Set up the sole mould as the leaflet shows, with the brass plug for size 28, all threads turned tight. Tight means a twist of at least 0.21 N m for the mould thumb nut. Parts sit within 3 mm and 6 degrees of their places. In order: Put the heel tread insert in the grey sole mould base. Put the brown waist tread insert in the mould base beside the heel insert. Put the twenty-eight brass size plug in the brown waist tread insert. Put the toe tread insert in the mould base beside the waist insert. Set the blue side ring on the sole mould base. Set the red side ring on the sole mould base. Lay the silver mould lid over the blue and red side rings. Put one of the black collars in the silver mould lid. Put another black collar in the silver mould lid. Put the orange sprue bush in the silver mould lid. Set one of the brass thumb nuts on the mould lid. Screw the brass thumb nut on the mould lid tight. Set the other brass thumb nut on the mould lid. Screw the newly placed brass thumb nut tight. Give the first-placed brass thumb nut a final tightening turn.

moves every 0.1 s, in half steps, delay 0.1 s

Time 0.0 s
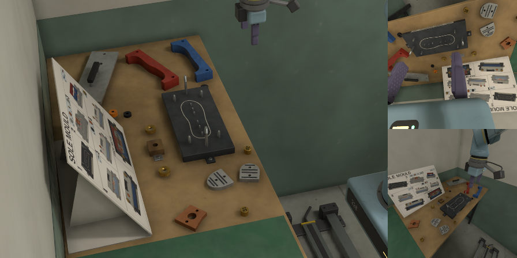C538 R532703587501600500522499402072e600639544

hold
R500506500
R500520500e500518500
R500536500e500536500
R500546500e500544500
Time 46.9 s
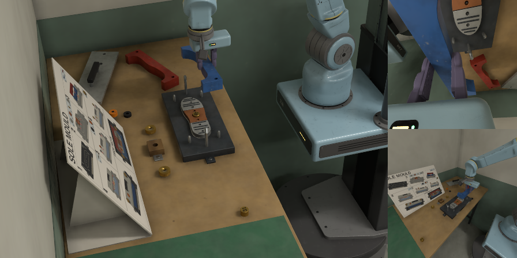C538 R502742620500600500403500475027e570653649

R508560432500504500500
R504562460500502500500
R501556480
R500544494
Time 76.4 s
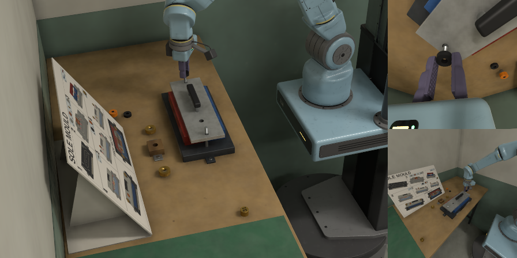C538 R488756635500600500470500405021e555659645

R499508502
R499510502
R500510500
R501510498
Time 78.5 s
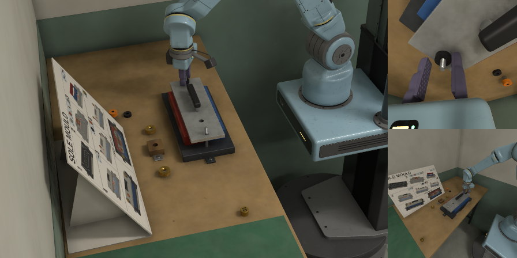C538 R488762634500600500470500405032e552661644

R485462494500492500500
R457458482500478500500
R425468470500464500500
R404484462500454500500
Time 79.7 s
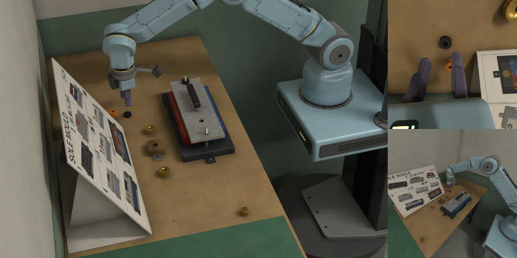C538 R448768618501600500538500407032e522685638

R498524499
hold
R500502500
hold
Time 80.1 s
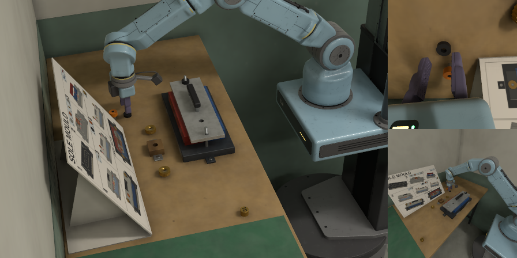C538 R447772618500600500538500408032e520688637

hold
R502508501
R502518499
R501522498
R500522500
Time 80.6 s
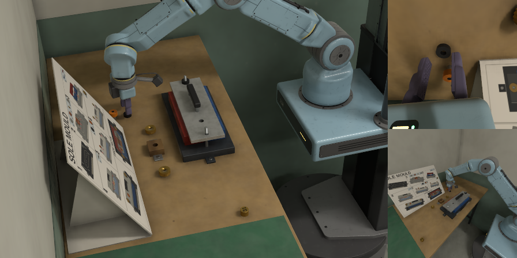C538 R448774618500600500538500408032e519688637

R499516502
R497512503
R499506504
R499502504
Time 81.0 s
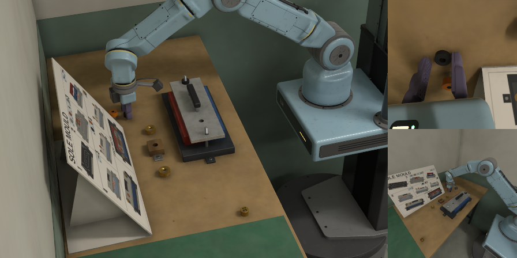C538 R448778618500600500538500408032e518690637

hold
R499500502500500500467
hold
hold
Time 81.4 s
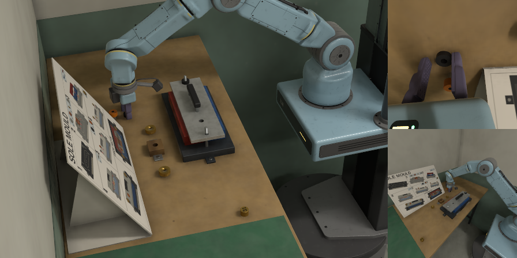C538 R447778619500600500538500408031e518690637

hold
hold
hold
R500482500
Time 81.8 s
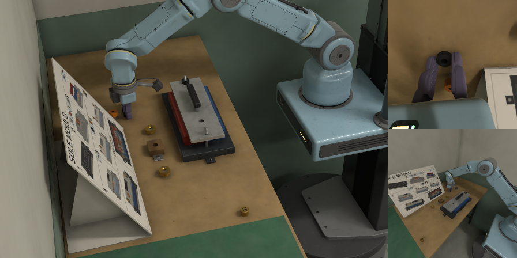C538 R447778619500600500538500408022e518690637

R501462498
R510438492500498500500
R521422483500496500500
R544418466500492500500
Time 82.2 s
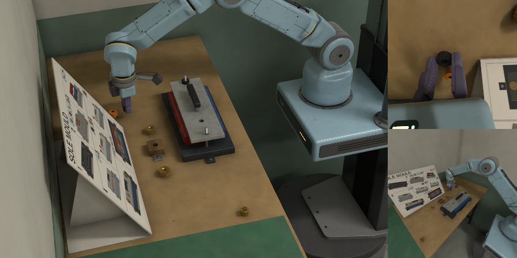C538 R448770618500600500539500408022e521686638

R565426451501488498500
R578446438501486498500
R587466430500484500500
R594482426500484500500
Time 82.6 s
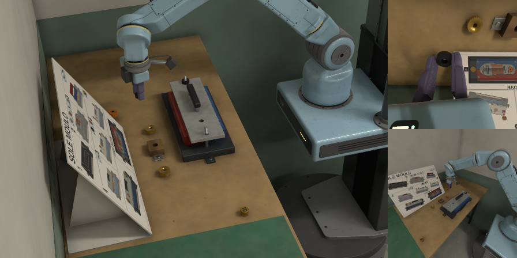C538 R461755608500600500546500411022e533675636

R596490426500484500500
R594496426498484499500
R592500425499484498500
R586500432501484498500
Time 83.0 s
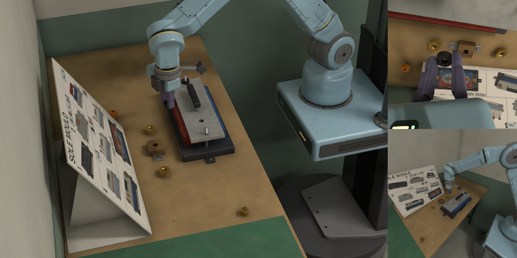C538 R482752592499600500557500418022e546667632

R578502438500486500500
R565502449500488500500
R551506458500490500500
R534514474
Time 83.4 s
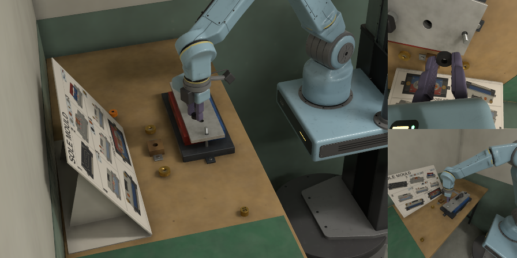C538 R499752579500600500565500424022e554664628

R518516486500498500500
R508512494
hold
R500500500
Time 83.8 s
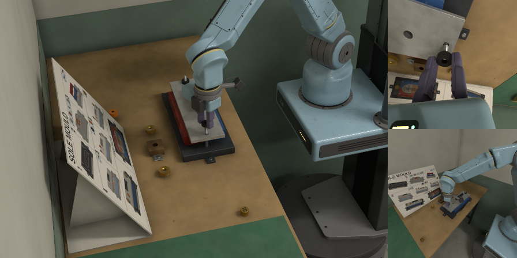C538 R504755575500600500567500426022e555664626

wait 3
R500502500
R500504500
R500508500500498500500
R500510500
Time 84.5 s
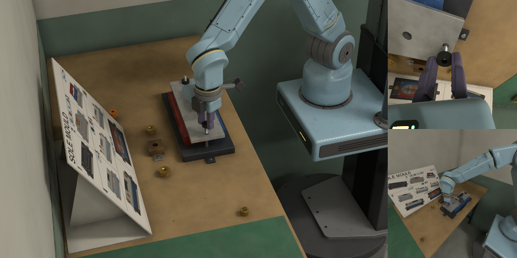C538 R504756575500600500567500426022e555665626

R500510500
R500510500
R500510500
R500510500
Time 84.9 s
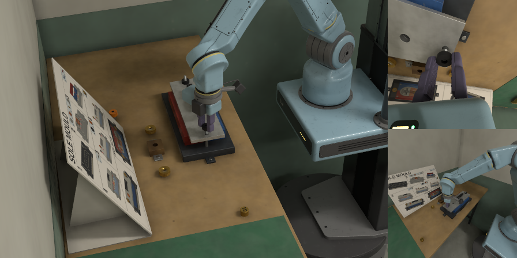C538 R504758575500600500568500426022e554665625

R500510500
R500510500
R500510500
R500508500
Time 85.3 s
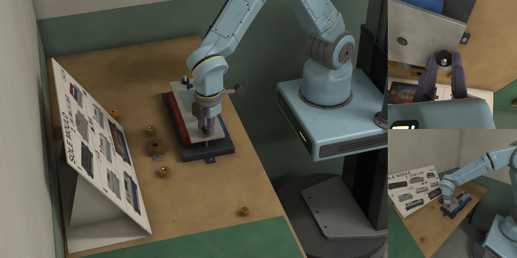C538 R504760575500600500568500426022e553666624

R500508500
R500510500
R500508500
hold
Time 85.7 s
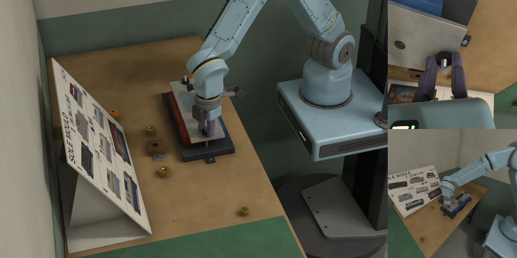C538 R504762575500600500568500426022e553666624

hold
R500500500500500500511
hold
hold
